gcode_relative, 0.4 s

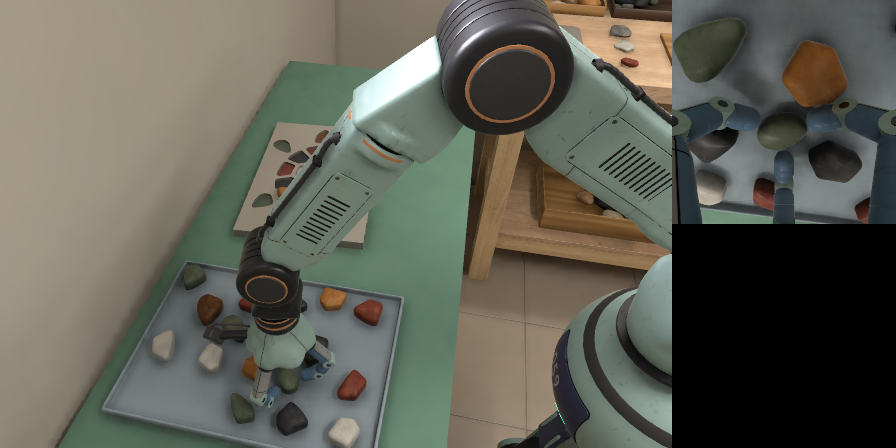R 515 35 16, 0 0 -100, -38 -92 0, 42, tips 0 -30 132, 25 14 132, -25 14 132. Base. Camera 382 474 765, 9 -72 -69, -99 -11 -1

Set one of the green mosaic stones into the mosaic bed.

G91 G1 X0.0 Y-0.1 Z-0.6 A0.0 B0.0 C0.0 S36.6
M100 (thumb) 0.0 5.9 0.1
M100 (index) -4.4 -2.4 0.3
M100 (middle) 4.0 -2.6 0.1
